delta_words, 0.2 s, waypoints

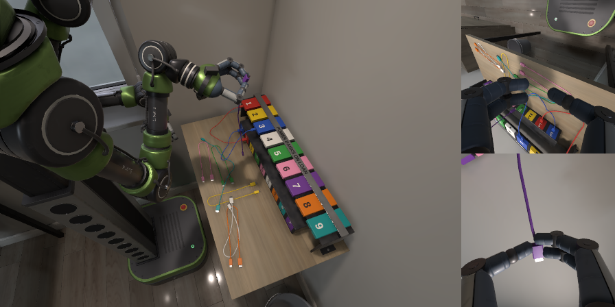R 49 381 516, 90 25 36, -28 -30 91, 6, tips 0 -15 127, 12 3 130, -12 13 130. L -241 769 618, 40 82 -42, -27 54 80, 25, tips 0 22 130, 12 -20 130, -12 -21 131. Base. Camera 910, 1 82 58, 100 -1 0

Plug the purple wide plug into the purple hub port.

R right 1 up 2 tipaway 0 close 6t500507497i500494496m500494497 L near 1 tipaway 0 open 1t500500500i500500500m500500500 B500500500
